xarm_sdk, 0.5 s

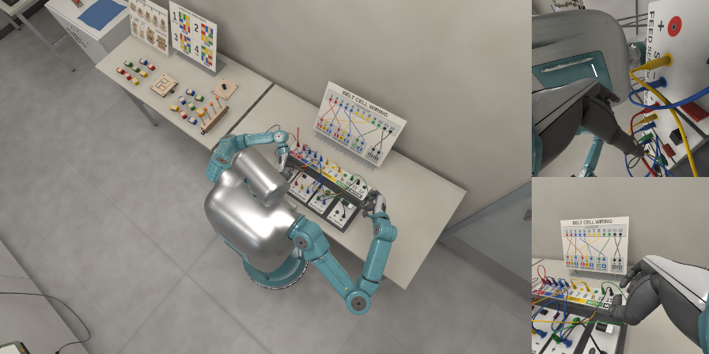R 376 -323 1061, 6 71 -70, 100 -9 0, 9, tips 17 30 106, 18 64 108, 7 44 75. L 314 20 937, 0 -85 -53, 100 0 0, 66, tips 14 10 124, 15 -100 126, 6 -44 75. Base. Camera -136 -397 2387, 23 34 -91, 62 -77 -13
right.set_servo_cartesian([376.2, -323.1, 1061.3, -180.0, -45.3, 84.7])
right.set_gripper_position(77)
right.move_thumb(17.4, 29.9, 106.3)
right.move_index(17.7, 63.7, 107.7)
right.move_middle(6.6, 43.5, 74.5)
left.set_servo_cartesian([314.3, 20.5, 936.9, -179.8, 57.8, 89.9])
left.set_gripper_position(588)
left.move_thumb(14.5, 9.8, 123.5)
left.move_index(15.4, -99.7, 125.7)
left.move_middle(6.3, -43.5, 74.6)
base.move(0.0, 0.0, 0.0)

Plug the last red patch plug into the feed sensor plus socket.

right.set_servo_cartesian([376.2, -323.0, 1061.6, -179.9, -45.3, 84.7])
right.set_gripper_position(76)
right.move_thumb(17.4, 29.8, 106.4)
right.move_middle(6.6, 43.6, 74.7)
left.set_servo_cartesian([335.9, 101.9, 998.3, -169.3, 43.0, 95.5])
left.set_gripper_position(273)
left.move_thumb(15.4, -16.8, 124.5)
left.move_index(15.2, -78.6, 125.7)
left.move_middle(6.3, -43.5, 74.7)
